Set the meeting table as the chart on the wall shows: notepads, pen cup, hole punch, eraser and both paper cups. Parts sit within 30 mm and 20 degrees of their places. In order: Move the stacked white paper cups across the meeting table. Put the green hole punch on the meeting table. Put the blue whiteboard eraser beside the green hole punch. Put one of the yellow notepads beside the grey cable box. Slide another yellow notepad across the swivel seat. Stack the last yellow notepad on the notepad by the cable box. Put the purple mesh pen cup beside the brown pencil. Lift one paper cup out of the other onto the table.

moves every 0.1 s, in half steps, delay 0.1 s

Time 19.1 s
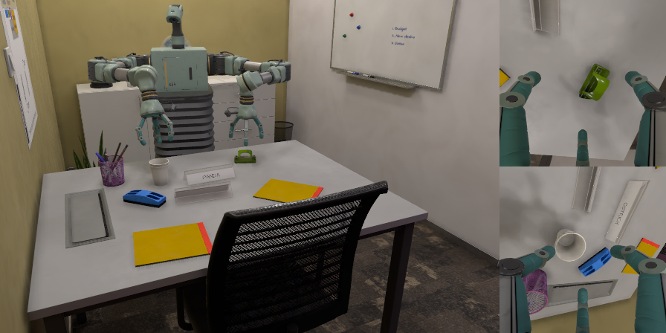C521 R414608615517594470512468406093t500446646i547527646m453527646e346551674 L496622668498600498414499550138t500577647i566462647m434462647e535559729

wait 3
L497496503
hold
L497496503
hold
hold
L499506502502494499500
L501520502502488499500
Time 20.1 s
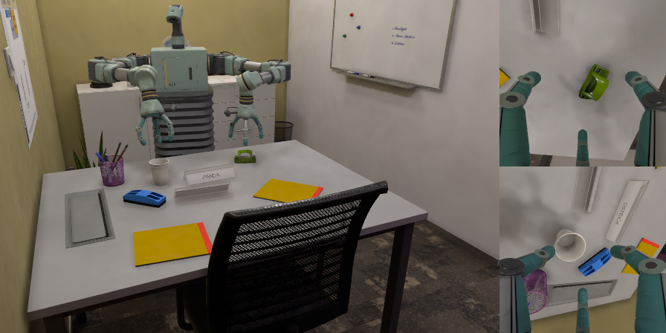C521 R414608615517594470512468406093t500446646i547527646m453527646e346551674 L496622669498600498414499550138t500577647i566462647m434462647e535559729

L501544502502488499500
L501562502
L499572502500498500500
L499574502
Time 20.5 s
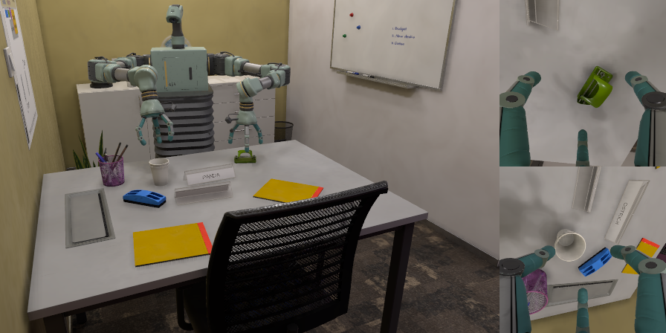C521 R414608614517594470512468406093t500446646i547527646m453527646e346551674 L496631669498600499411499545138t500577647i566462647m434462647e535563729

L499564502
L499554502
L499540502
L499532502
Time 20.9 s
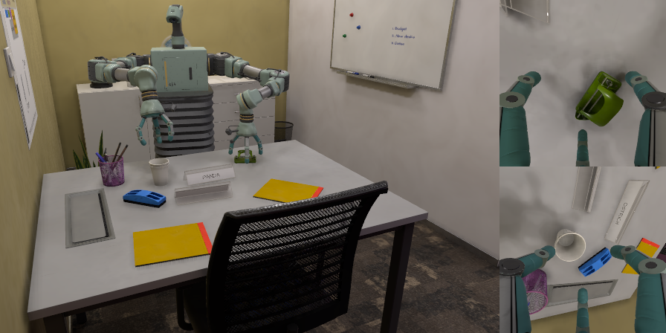C521 R414608615517594470512468406093t500446646i547527646m453527646e346551674 L496643669498600499411499545138t500577647i566462647m434462647e534571729

L499520502
hold
hold
hold
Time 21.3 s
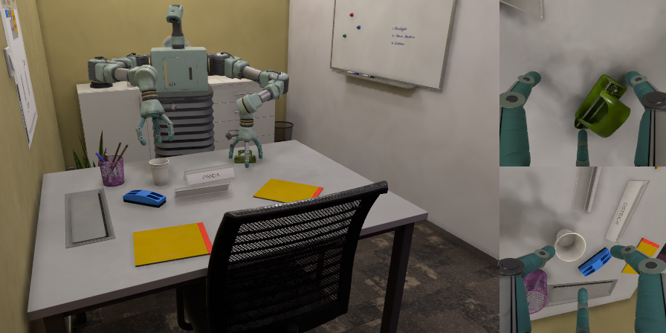C521 R414608615517594470512468406093t500446646i547527646m453527646e346551674 L496646669498600499411499545138t500577647i566462647m434462647e533573729

L499496502t500494500i498502500m502502500
Lt500486500i491506500m509506500
Li491505500m509505500
Li491505499m509505499
Lt500505500i492505499m508505499
Lt500501501i494503501m506503501
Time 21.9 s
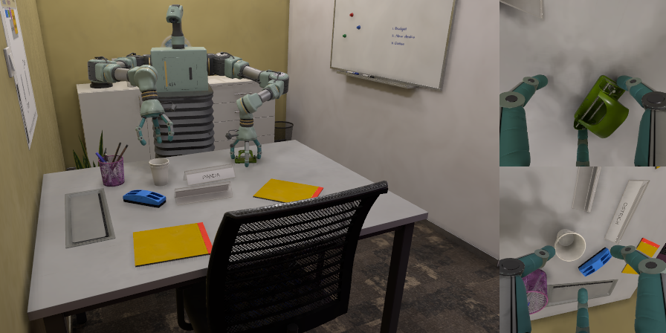C521 R414608614517594470512468406093t500446646i547527646m453527646e346551674 L496646669498600499411499545113t500564647i556468647m444468647e533573729

Lt500489501i484509501m516509501
Lt500474499i472516497m529517497
R495496503 L498494501t500474498i472516495m529518495
R479496508500502500500 L498480501t500473497i480512494m527524493
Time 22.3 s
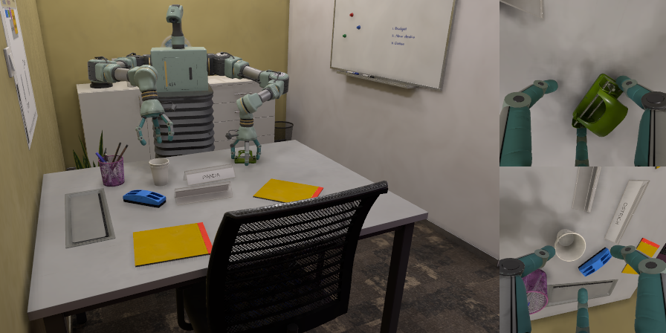C521 R414608615517594470512468406093t500446646i547527646m453527646e346551674 L496646669498600499411499545087t500562647i533481646m456466647e533573729

R458496513498506501500 L498460501t500480498i498501499m514525496
R432498518497512503500 L499436502t500486499i510494502m506524498
R415498523497516503500 L501418504500498500500t500489500i515491504m502521499
R406496527497518503500 L510416516500490500500t500491501i513492503m502517500
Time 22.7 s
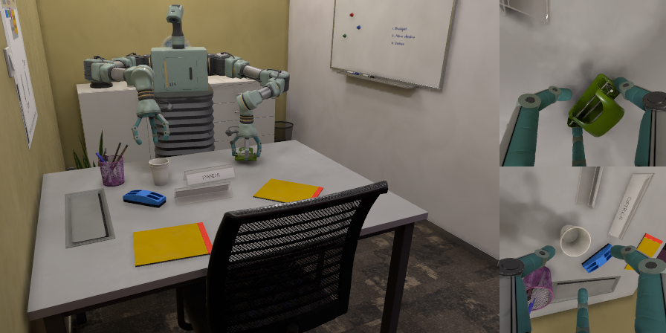C521 R406608616515594468508467406093t500446646i547527646m453527646e336550675 L496639669498600499411499545084t500561646i528484645m455466647e535568729

R403496530497518503500 L525428531500478500500t500492500i510494501m504513500
R404496534497518505500 L541458545500466500500t500493500i507496500m505510500
R404498536497518505500 L554484554500460500500t500494500i506497500m505508500
R407498539499518504500 L557500559502456499500t500495501m505508500
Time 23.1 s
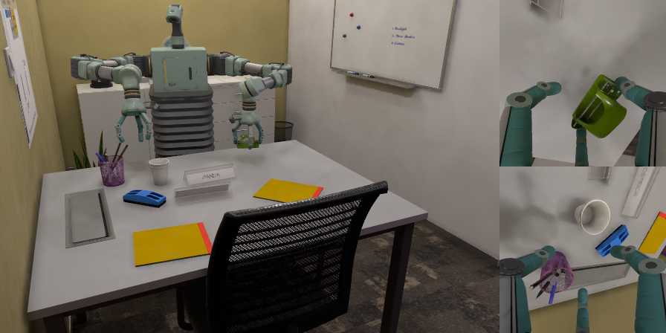C521 R391607620510593465500465406093t500446646i547527646m453527646e325549679 L500629673498600498406499535095t500562646i540477646m450468647e538563734

R408498541499518504500 L558506561502456499500i504498500m504507500
R408496543500518506500 L556506564500456500500
R407498548500518506500 L556506564500456500500t500495500m504506500
R410496549502518506500 L556506564500454500500
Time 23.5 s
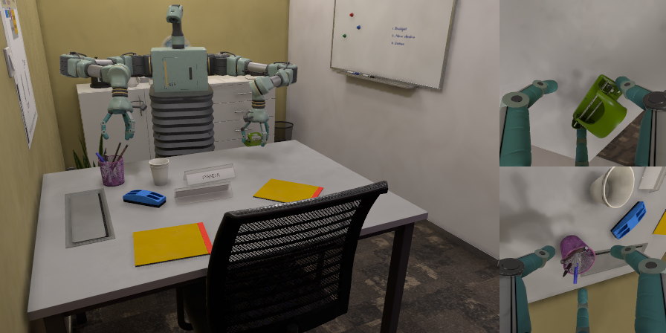C521 R372607628502593463489463408093t500446646i547527646m453527646e308547687 L512630685499600498400499505100t500562647i545474646m449468646e547564750

R411498553501518504500 L554506564502454499500i501499500
R413498552501518504500 L555506566500456500500
R413498554501516504500 L553506567500456500500i501499500
R416498558503516505500 L555504566500456500500
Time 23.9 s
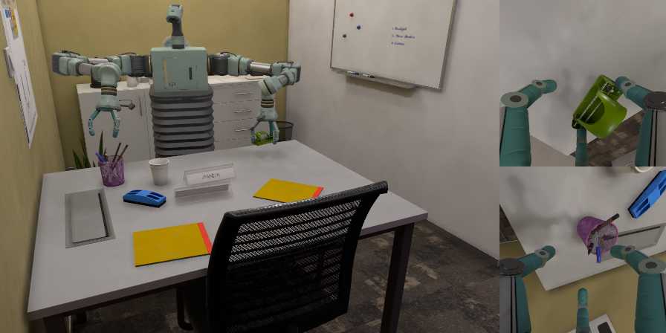C521 R355607637496593463480463409093t500446646i547527646m453527646e296547697 L522631696499600498403499476100t500562646i545474646m449468646e552565763

R419498559503516505500 L555504566500454500500m504505500
R419498561503518505500 L557502566500454500500
R420498563503516503500 L555502566502456499500
R420498565503516503500 L556498564500456500500
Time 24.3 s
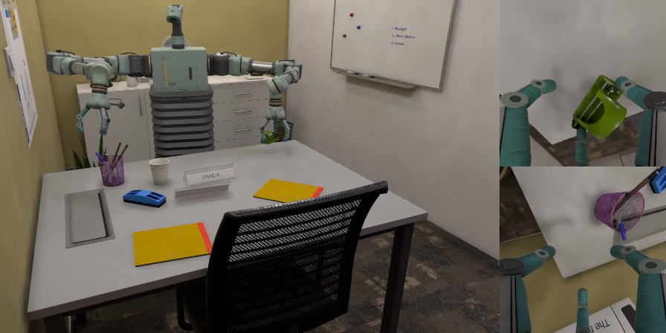C521 R340607648489593465472464411093t500446646i547527646m453527646e286548707 L532633708500600497413499450101t500562646i546473646m449468646e554564777

R423500566503516503500 L556496564500456500500
R425500568505516503500 L556496564500454500500t500496500
R425498570505516503500 L554496564500456500500
R428498571505516503500 L556496564500456500500
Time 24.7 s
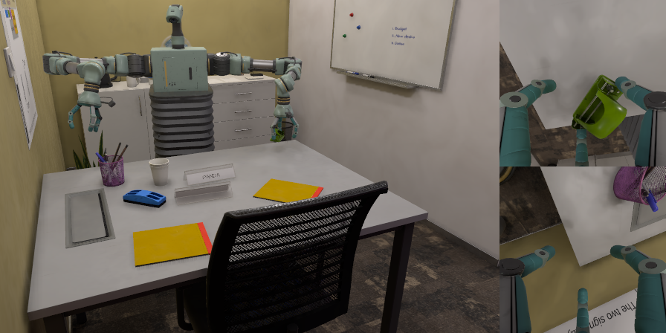C521 R328608658485594468465465413093t500446646i547527646m453527646e279550717 L541633718501600497428499430101t500562646i546473646m449468646e555562787

R428498573505516503500 L556494564500456500500
R431498574505516503500 L556492562500454500500
R431498574505514503500 L554492562500454500500
R431498574504514501500 L553492560500456500500
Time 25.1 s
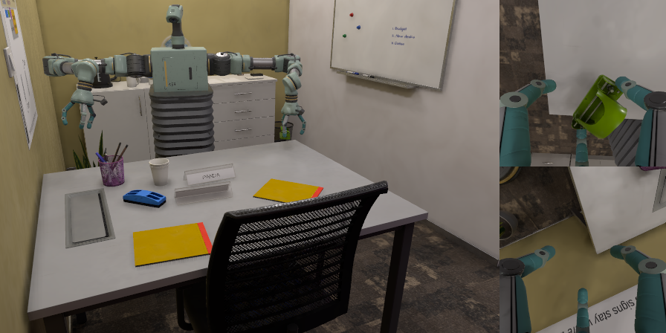C521 R315608671481594472457467416093t500446646i547527646m453527646e271554732 L551632729501600498450499413101t500562646i546473646m449468646e554559799

R431498576506514500500 L553492560500456500500
R434498580506514500500 L555490560500456500500
R436498579506514500500e488544588 L553488560500454500500
R439500581504514501500 L553488558500456500500
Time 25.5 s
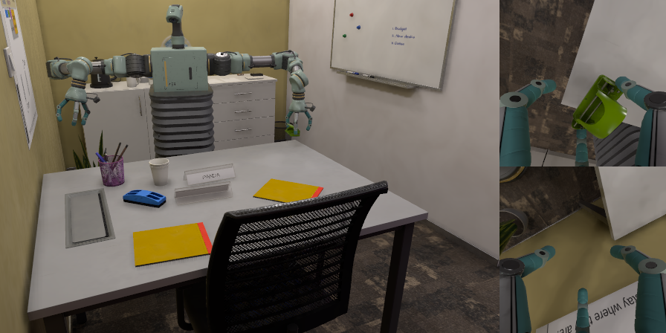C521 R303607685479595477450469419093t500446646i547527646m453527646e267561748 L561631739502600498476498403101t500562646i546473646m449468646e552555808

R439500581504514499500 L552488556500456500500
R439500583506514498500 L552488556500456500500
R440500584506514498500e507532597 L552488556500454500500
R442498584506512500500e511530594 L552486556500454500500
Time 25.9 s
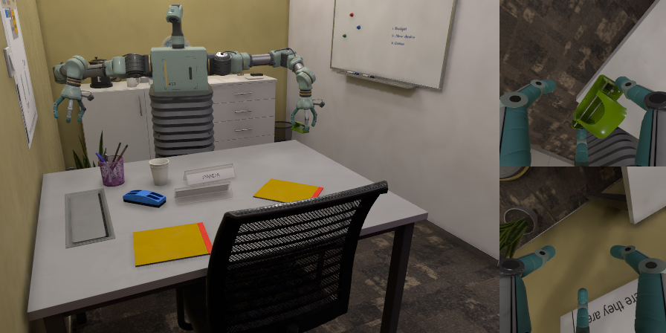C521 R291608701477596482442472423093t500446646i547527646m453527646e266570770 L572630751502600499508498400101t500562646i546473646m449468646e549552817

R444498585504512499500e518528597 L552486554500456500500
R444498585506512498500e520510596 L551486553500456500500
R445500587506514498500 L551484553502456499500
R445500587506514498500 L551484551500454500500
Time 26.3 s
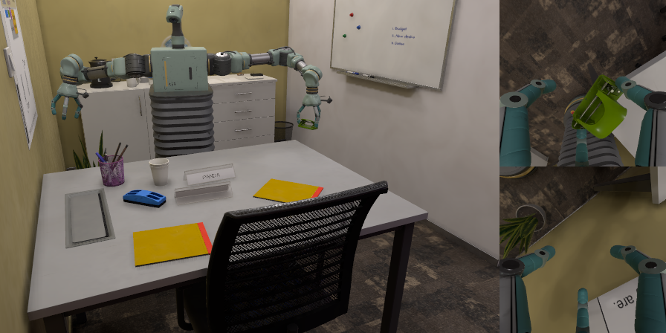C521 R282608714477596486437474427093t500446646i547527646m453527646e269574784 L580628759502600499532499405101t500562646i546473646m449468646e548552820

R446500585503512497500 L549484551500456500500
R449500580503512497500 L548484549499456498500
R453500573503510497500 L545484546499460498500e496502509
R464500557504508499500 L537486536499466498500e498506507
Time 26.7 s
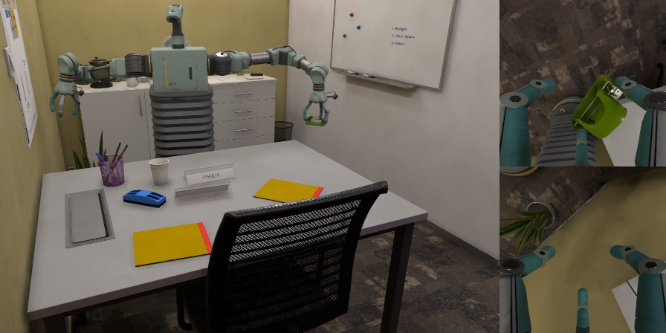C521 R271608731478597490430477432093t500446646i547527646m453527646e276575803 L591626770502600500560499420101t500562646i546473646m449468646e546551823

R474498540502506499500 L526490526500476500500
R485498521 L514492513500486500500
R492500508 L505494505
hold
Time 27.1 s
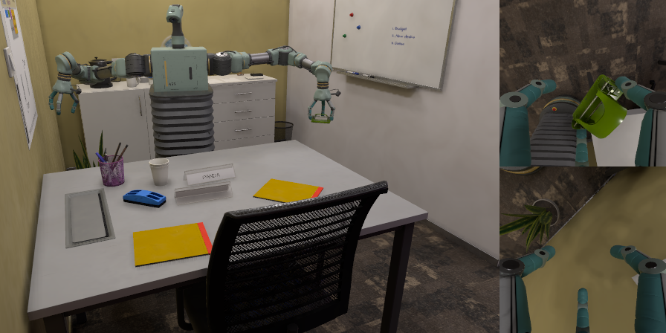C521 R267608738478597492428478434093t500446646i547527646m453527646e278576808 L595624774502600500571499429101t500562646i546473646m449468646e546551823

hold
hold
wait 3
R499500498 L500496500
hold
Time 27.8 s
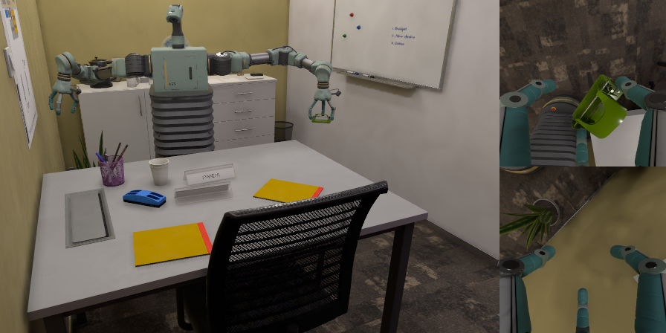C521 R267608738478597492428478434093t500446646i547527646m453527646e278576808 L595624774502600500571498429101t500562646i546473646m449468646e546551823

hold
R498500501
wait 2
B501499498
B503498491
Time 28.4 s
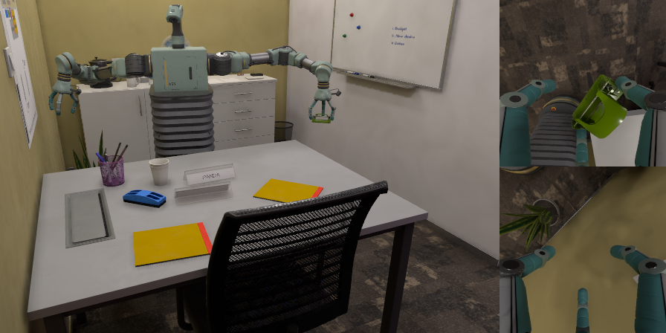C521 R267608738478597492428478434093t500446646i547527646m453527646e278576808 L596624774502600500571498429101t500562646i546473646m449468646e546551823

L498496499 B506496481
B510493471
B514490461
B517488452
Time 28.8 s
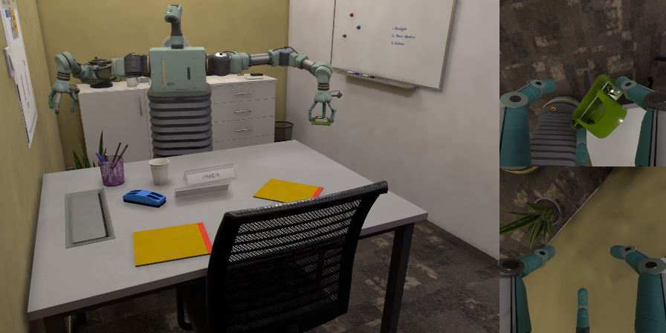C521 R263608744477597493424478438093t500446646i547527646m453527646e278576811 L593624760502600500566498425101t500562646i546473646m449468646e547551814

B520486443
B522484436
B524482429
B526480423
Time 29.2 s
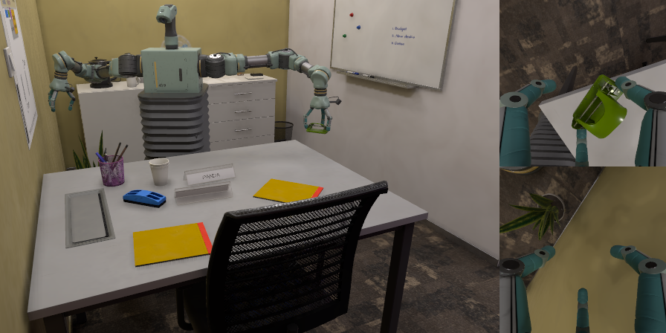C521 R254608759477597497415478452093t500446646i547527646m453527646e280576822 L582624720502600500553498415101t500562646i546473646m449468646e546551784

B527479419
B528478416
B529477414
B529477413
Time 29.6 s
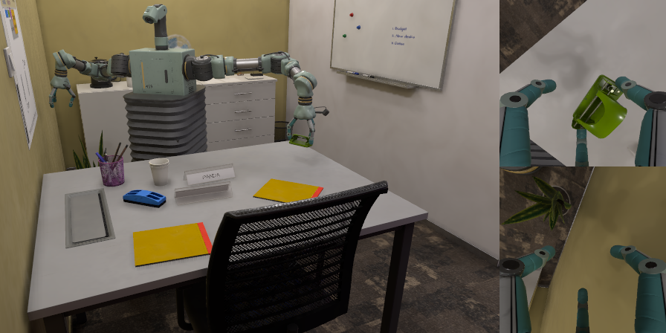C521 R245608782477597503406478472093t500446646i547527646m453527646e285576838 L556624670502600499532499405101t500562646i546473646m449468646e535551741

B529478414
B528478416
B527479419
B525480423
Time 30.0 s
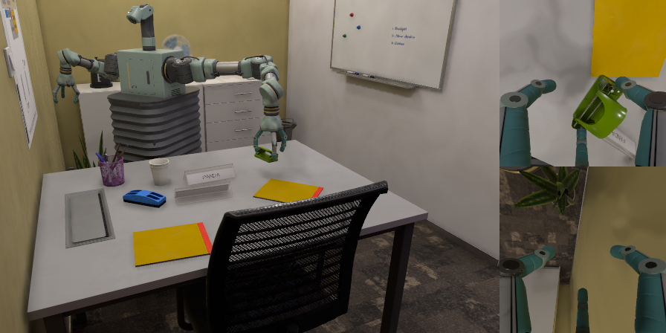C521 R242608808478597508402478496093t500446646i547527646m453527646e294576853 L517625624502600499509499400101t500562646i546473646m449468646e514551699

B524482429
B522484436
B520486444
B516488452
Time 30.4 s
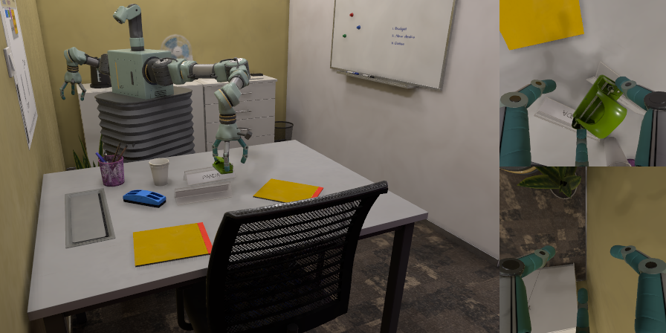C521 R244608830480597512403479515093t500446646i547527646m453527646e305576864 L477624596502600499489499401101t500562646i546473646m449468646e488551668

B513490461
B510493471
B507496481
B504498490
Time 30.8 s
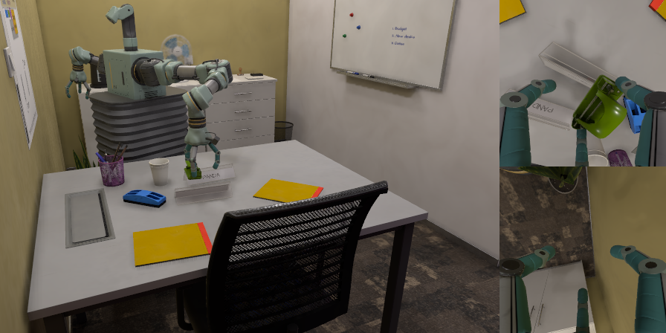C521 R247608841482597514406479525093t500446646i547527646m453527646e312576869 L455624584502600498479499402101t500562646i546473646m449468646e471551653

B507501490
B519505480
B534510464
B548512449
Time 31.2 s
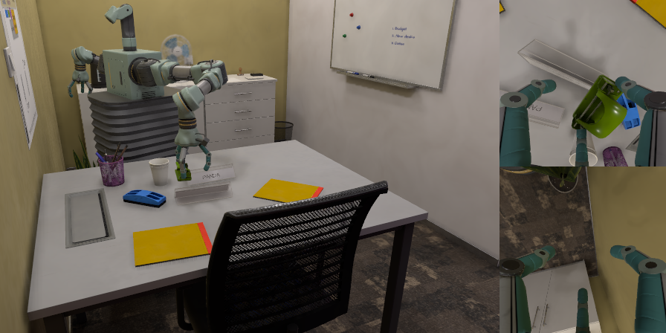C521 R250608844482597514407478529093t500446646i547527646m453527646e314576868 L446623578501600497475497403101t500562646i546473646m449468646e465551646

B556514440
B561514435
B559514437
B553512443
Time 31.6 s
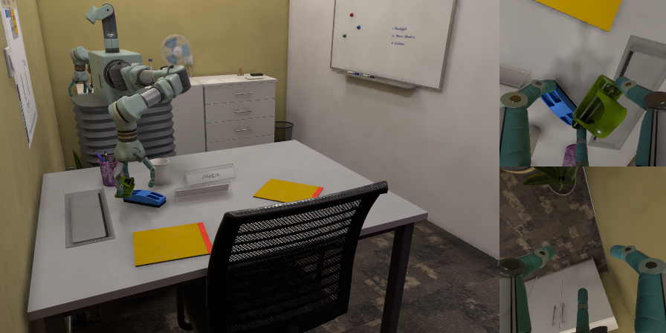C521 R253608839486597519414478546093t500446646i547527646m453527646e323576853 L395625541501600498456499410101t500562646i546473646m449468646e425551604

B542510454
B529507468
B513504485
hold
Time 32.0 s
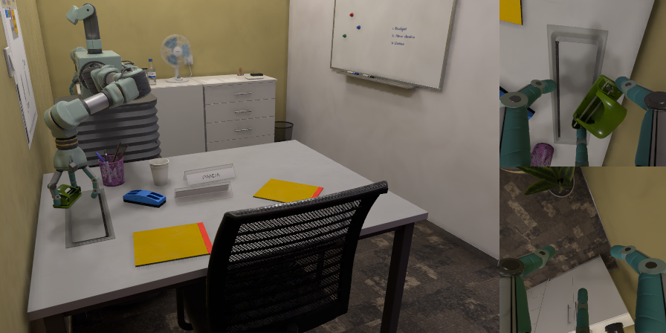C521 R255608839488597520419479554093t500446646i547527646m453527646e326577845 L367625528501600498448499415101t500562646i546473646m449468646e406551589

hold
hold
hold
hold
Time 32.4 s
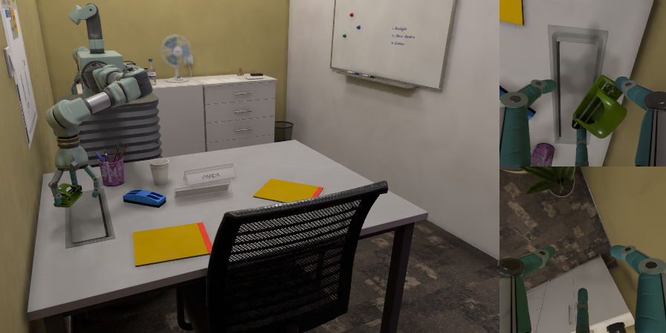C521 R257608840487597519419478554093t500446646i547527646m453527646e326576845 L369624529500600498448498415101t500562646i546473646m449468646e405551588

hold
hold
hold
L499502488500492500500
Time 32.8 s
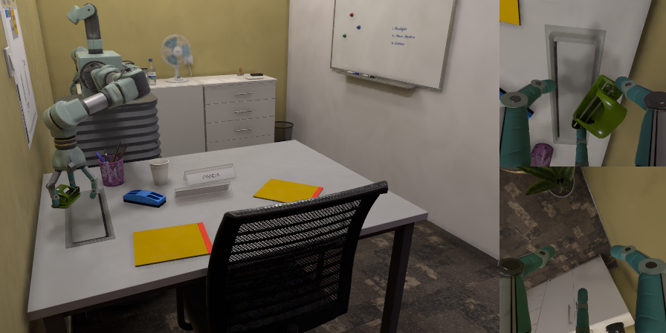C521 R256608839487597520419478554093t500446646i547527646m453527646e326576845 L368624529501600498448499415101t500562646i546473646m449468646e404551588

L494508471500482500500
L488516449500470500500
L487518437500464500500
L486514433500460500500
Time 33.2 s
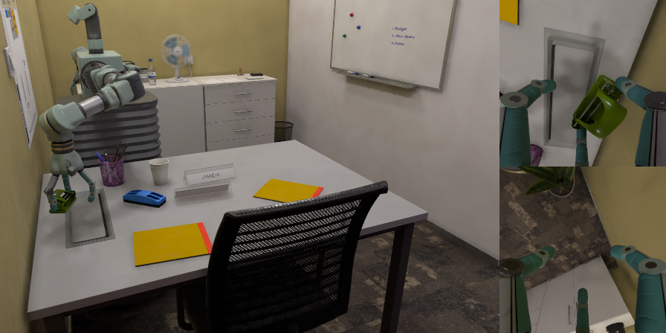C521 R256608839487597519419478554093t500446646i547527646m453527646e326576845 L367627523501600498459499409101t500562646i546473646m449468646e400553585

L487512435498458501500
L487518443498462501500
L488532454498468501500
L492550471500480500500
